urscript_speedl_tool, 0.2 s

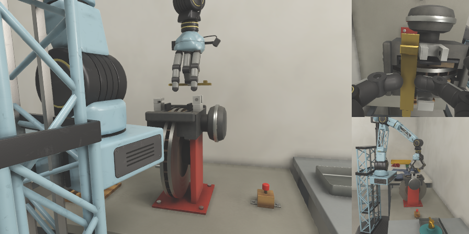R 54 13 842, 1 100 1, -28 2 -96, 16, tips 0 -23 158, 30 95 176, 0 16 160, -30 95 176. Base. Camera 414, 0 15 99, 100 2 0

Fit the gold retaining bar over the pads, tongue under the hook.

speedl(in_tool([-0.012, 0.103, 0.034, 0.00, 0.00, 0.00]), a=5)
rq_move(253)
set_thumb([0.000, 0.000, 0.000])
set_index([0.000, 0.000, 0.000])
set_middle([0.000, 0.000, 0.000])
set_ring([0.000, 0.000, 0.000])
set_base([0.000, 0.000, 0.00])
